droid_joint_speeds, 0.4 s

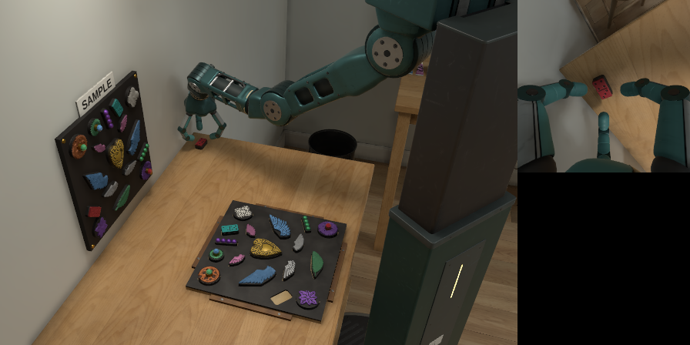R joints -20 44 50 -27 -62 -134, 650 162 39, 3 3 -100, -94 34 -2, 54, tips 0 -35 141, 31 18 140, -30 18 140. Torso joints 670. Base. Camera -556 720 906, 67 -42 -61, -54 -84 0

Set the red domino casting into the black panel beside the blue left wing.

[0.00, 0.04, -0.16, -0.03, 0.11, 0.07, 0.64, 0.000, 0.000, 0.000, 0.000, 0.000, 0.000, 0.000, 0.000, 0.000, 0.000, 0.000, 0.000, 0.000]
